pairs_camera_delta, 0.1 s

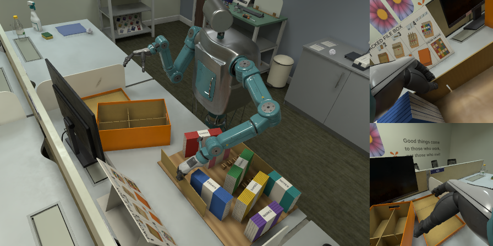R -297 -326 1579, -32 95 -6, -95 -31 8, 96, tips 15 -12 123, 21 106 124, 4 106 125. L -12 247 1263, -23 65 72, 81 -28 52, 0, tips 15 -41 124, 20 -54 126, 5 -55 125. Base. Camera 1862, 7 -76 -65

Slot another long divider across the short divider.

R: position x=+0 y=+0 z=+0 thumb thumb_x=+0 thumb_y=+0 thumb_z=+0 index index_x=+0 index_y=+0 index_z=+0 middle middle_x=+0 middle_y=+0 middle_z=+0 | L: position x=+1 y=-20 z=-18 thumb thumb_x=+2 thumb_y=-14 thumb_z=-5 index index_x=+0 index_y=+10 index_z=-4 middle middle_x=+0 middle_y=+4 middle_z=-2 | base forward=+0 left=+0 turn_left=+0.0
